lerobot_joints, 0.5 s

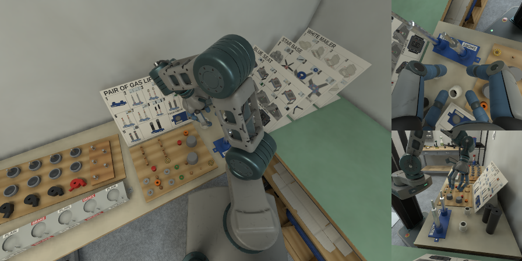R joints -3 -50 21 112 48 67 -82, 471 118 198, -2 -52 -85, -7 85 -52, 58, tips 0 -39 158, 38 0 157, 0 39 157, -38 0 157. Torso joints 589. Base. Head 1 57. Camera 10 165 788, 55 1 -84, 2 -100 0
{"j1.pos": -3.4, "j2.pos": -50.1, "j3.pos": 21.3, "j4.pos": 111.5, "j5.pos": 48.1, "j6.pos": 66.7, "j7.pos": -82.0, "grip.pos": 36, "thumb_x.pos": 0.0, "thumb_y.pos": -38.9, "thumb_z.pos": 157.6, "index_x.pos": 38.3, "index_y.pos": 0.0, "index_z.pos": 157.4, "middle_x.pos": 0.0, "middle_y.pos": 38.6, "middle_z.pos": 157.4, "ring_x.pos": -37.9, "ring_y.pos": 0.0, "ring_z.pos": 157.4, "t1.pos": 589.3, "forward.pos": 0.0, "left.pos": 0.0, "turn_left.pos": 0.0, "pan.pos": 1.0, "tilt.pos": 56.9}

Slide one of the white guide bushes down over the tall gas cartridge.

{"j1.pos": 6.5, "j2.pos": -43.7, "j3.pos": 22.7, "j4.pos": 109.8, "j5.pos": 17.9, "j6.pos": 57.0, "j7.pos": -57.0, "grip.pos": 36, "thumb_x.pos": 0.0, "thumb_y.pos": -38.8, "thumb_z.pos": 157.6, "index_x.pos": 38.7, "index_y.pos": 0.0, "index_z.pos": 157.5, "middle_x.pos": 0.0, "middle_y.pos": 38.9, "middle_z.pos": 157.5, "ring_x.pos": -38.3, "ring_y.pos": 0.0, "ring_z.pos": 157.5, "t1.pos": 589.4, "forward.pos": 0.2, "left.pos": 0.0, "turn_left.pos": 0.0, "pan.pos": 0.9, "tilt.pos": 56.9}
